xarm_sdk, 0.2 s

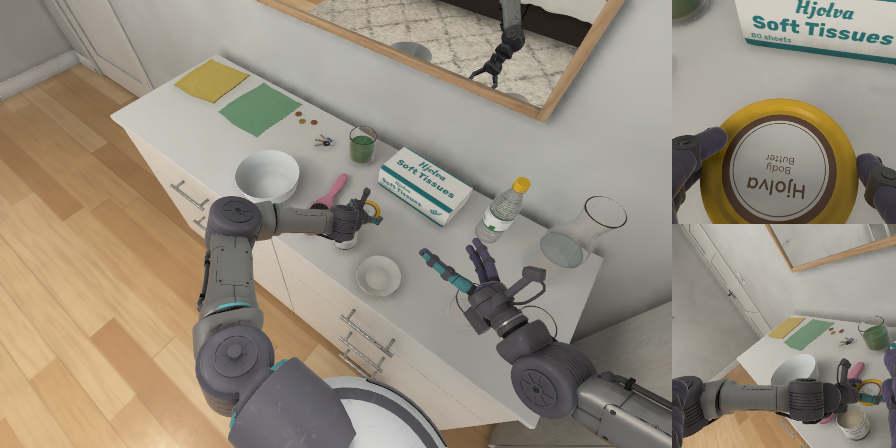R 297 55 388, 45 89 -7, 79 -43 -43, 83, tips 0 -50 96, 8 49 97, -8 49 97. L 468 286 86, 74 9 -67, 5 -100 -8, 62, tips 0 38 96, 8 -30 97, -8 -40 96. Camera 35 44 782, 43 34 -84, 62 -78 0
right.set_servo_cartesian([297.1, 55.0, 387.8, -99.1, -63.9, -18.5])
right.set_gripper_position(850)
right.move_thumb(0.0, -49.8, 96.1)
right.move_index(7.6, 49.0, 96.9)
right.move_middle(-7.6, 49.0, 96.9)
left.set_servo_cartesian([468.1, 285.7, 85.8, -173.1, -47.9, -2.0])
left.set_gripper_position(629)
left.move_thumb(0.0, 37.6, 95.9)
left.move_index(7.6, -30.3, 97.1)
left.move_middle(-7.6, -40.3, 96.4)

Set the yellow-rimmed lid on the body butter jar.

left.set_servo_cartesian([440.2, 301.7, 94.4, -173.6, -47.5, -2.6])
left.set_gripper_position(482)
left.move_thumb(0.0, 33.0, 96.2)
left.move_index(7.6, -31.1, 97.0)
left.move_middle(-7.6, -28.3, 97.4)
